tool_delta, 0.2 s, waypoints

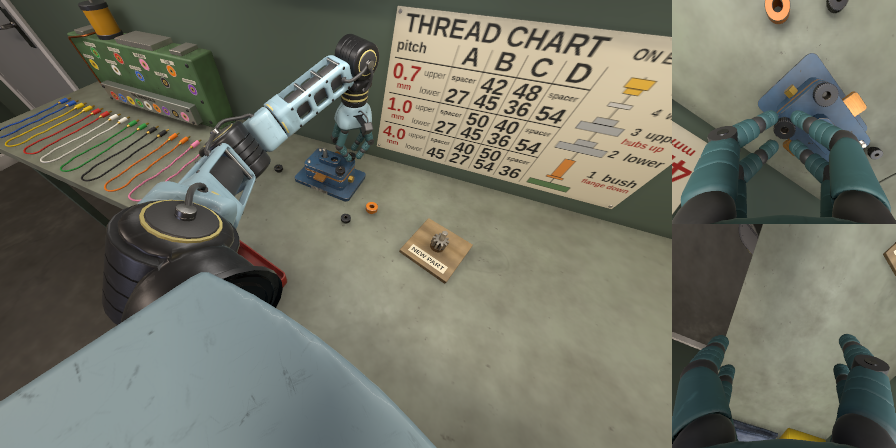R 406 244 -36, -1 100 -1, -4 1 100, 112, tips 19 -66 131, 19 66 131, -19 66 131, -19 -66 131. L 41 416 563, 0 100 0, -95 0 -32, 12, tips 19 14 131, 19 -14 131, -19 -14 131, -19 14 131. Base. Head 47 52. Camera 513, 0 79 61, 100 0 0

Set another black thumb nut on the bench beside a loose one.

Ri500500500m500500500r500500500 L500496491500500544521t500510500i500489500m500489500r500511500 B500500500
